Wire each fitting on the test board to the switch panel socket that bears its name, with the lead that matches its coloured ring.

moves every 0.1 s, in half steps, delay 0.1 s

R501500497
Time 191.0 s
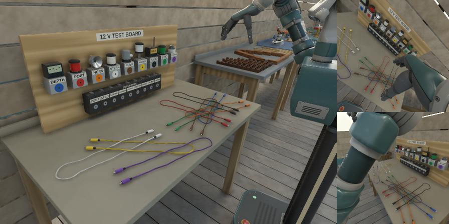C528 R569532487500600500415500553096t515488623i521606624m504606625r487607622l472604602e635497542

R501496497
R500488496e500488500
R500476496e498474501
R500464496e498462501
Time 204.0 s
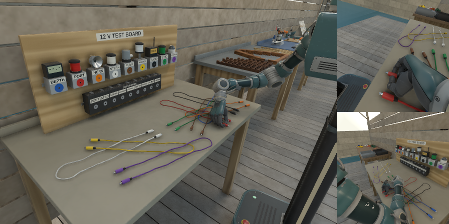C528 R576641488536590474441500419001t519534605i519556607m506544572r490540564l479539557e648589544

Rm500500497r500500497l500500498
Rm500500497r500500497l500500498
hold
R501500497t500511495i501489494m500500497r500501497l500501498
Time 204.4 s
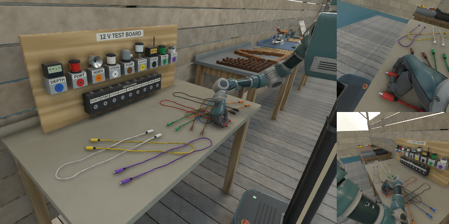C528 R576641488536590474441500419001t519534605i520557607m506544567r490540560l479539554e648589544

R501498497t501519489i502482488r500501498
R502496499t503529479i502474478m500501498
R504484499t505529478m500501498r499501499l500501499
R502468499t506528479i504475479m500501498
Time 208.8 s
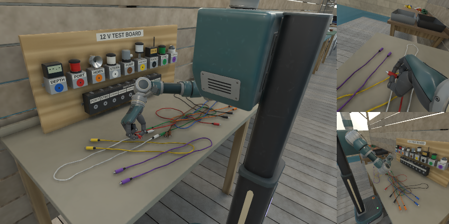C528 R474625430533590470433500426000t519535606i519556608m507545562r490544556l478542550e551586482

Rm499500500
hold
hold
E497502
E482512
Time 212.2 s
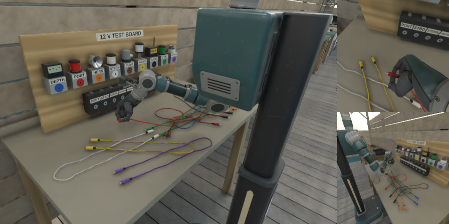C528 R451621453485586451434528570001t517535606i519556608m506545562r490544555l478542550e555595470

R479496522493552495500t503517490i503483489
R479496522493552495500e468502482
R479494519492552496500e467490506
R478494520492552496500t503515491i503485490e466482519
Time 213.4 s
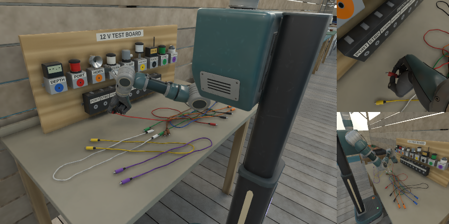C528 R435619469444580478534546582001t517535606i519556608m506545562r490544555l478542550e534590466

R463508527494540502500t503517490i503484489e453486476
R453514534497528502500e450478489
R455516533498514501500t503516491i503485490
R464514526t504519489i503482488
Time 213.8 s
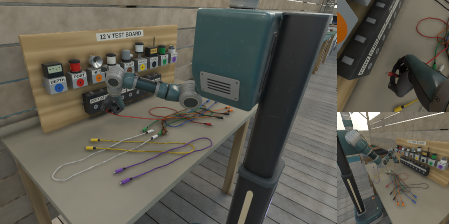C528 R427621476439578490552550569001t516535606i520556608m506545562r490544555l478542550e525587462

R483508514t505522486i504480485
R494502502
R500498497t504517490i504484489
Rt503515492i503485491
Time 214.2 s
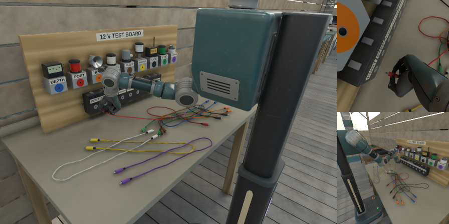C528 R423623479438578490553550569001t517535606i519556608m506545562r490544555l478542550e521585462

R500500497500502500500t503516491
R499500498
R491498502500504500500e488488504
R485498507499508498500e479480509
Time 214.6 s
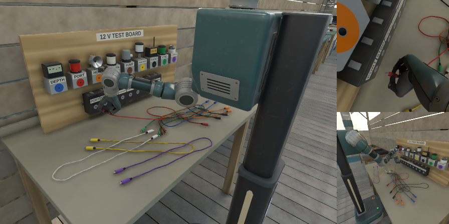C528 R423623479438578491553550568001t516535606i519556608m506545562r490544555l478542550e521585462

R479500509498510497500e471474508
R477500510499510496500e468470505
R481496508500508497500e472472507
R487496506500506500500e481478508
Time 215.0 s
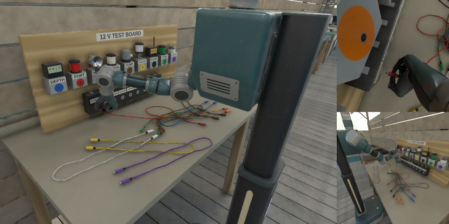C528 R418623482439579494559550564001t516535606i519556608m506545562r490544555l478542550e515580463

R491498505500504500500e486482508
R494498505e489484509
R495498504e492486509
R497498502e493488511
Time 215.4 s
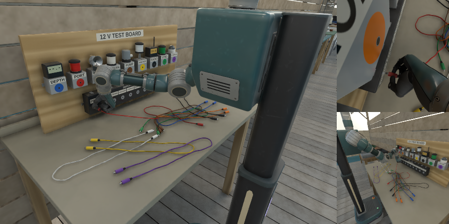C528 R416623483439579495560550562001t516535606i519556608m506545562r490544555l478542550e512576465

R497496502501502502500e495490509
R498496501504506505500e498494507
R496494501505506506500t505517490i503484490
R496494501507506505500t505520487i504481487
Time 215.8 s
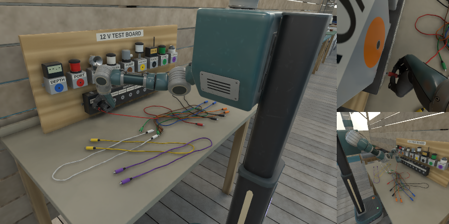C528 R416623484438578498561550561001t516535606i519556608m506545562r490544555l478542550e512575467

R498494501t506523485i505479484
R498494501501502502500t505526482i506476481
Rt506528479i507474478
Rt506530476i507472475
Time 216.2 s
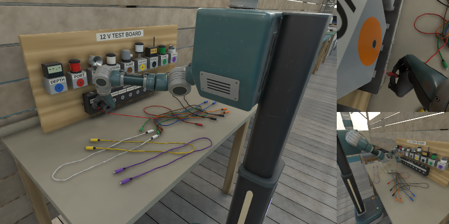C528 R416623484437577501562550561001t516535606i519556608m506545562r490544555l478542550e513575467

Rt506530476
R497492505
R493490508501498502500t507530475i508470474
R490490510
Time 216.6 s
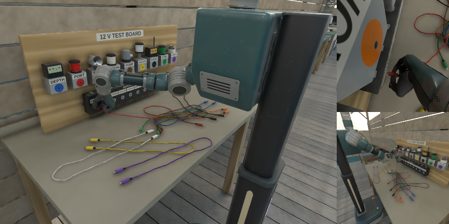C528 R415622484437577500561550561000t515537606i518558608m506545562r490544555l478542550e512575467

R490490513
R487490513
R486490514e487480510
R487490513
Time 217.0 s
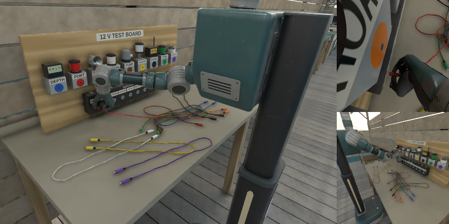C528 R414622485437577500561550562000t514538606i518559609m506545562r490544555l478542550e511574467

hold
hold
hold
R497492505
R501492502
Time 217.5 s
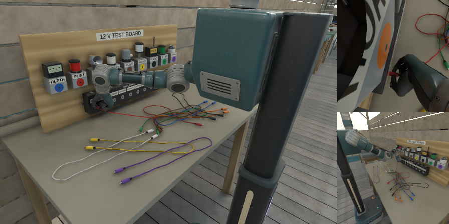C528 R414622485437577500561550561000t514538606i518559609m506545562r490544555l478542550e511572468

R503494498
R506496495
R506496495
hold
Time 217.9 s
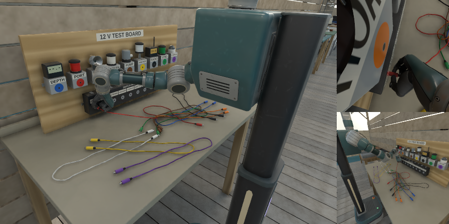C528 R414622485436577500561550562000t515538606i518558609m506545562r490544555l478542550e512573468

hold
R503498498
hold
hold
hold
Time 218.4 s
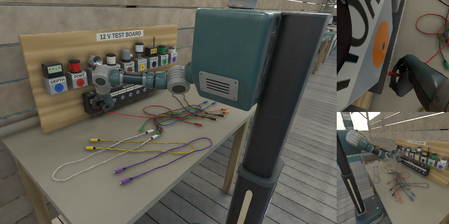C528 R414622485436577500561550562000t515538606i518558609m506545562r490544555l478542550e512573468

Rt507528478i507470475m500499501r500499501l500499501
Rt505518487i505480486m500499504r500500503
Rt503501497i501497496m500498508r500498505l501499504
Rt502491501i499507499m500500506r500498506l501498508
R502496496t502490502i499508499m500500504l501498507
Rt501491502i499507500m500500502
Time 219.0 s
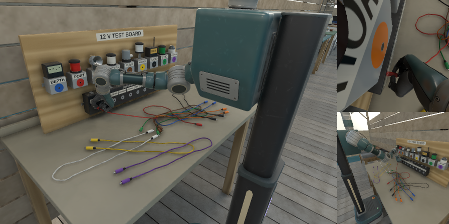C528 R414622485436577500561550562001t517535606i518560607m506544569r490541560l479540555e512574468

R500500497t501497499i500503500m500500502r500500502
Rt500501499i500500501m500500504r500500502l500500501
R508492497t500499499i500501500r500500503
R528476493r500500503
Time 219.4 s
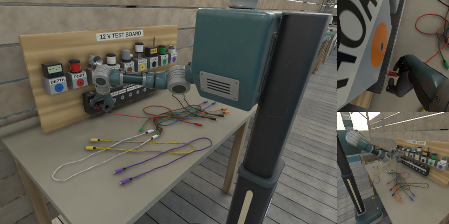C528 R414622485436577500561550562012t518528607i518566608m506544572r490541564l479539559e512573468

R550460483502498499500
R567448465502494499500
R570450453503482498500e552522527
R555462457506466495500
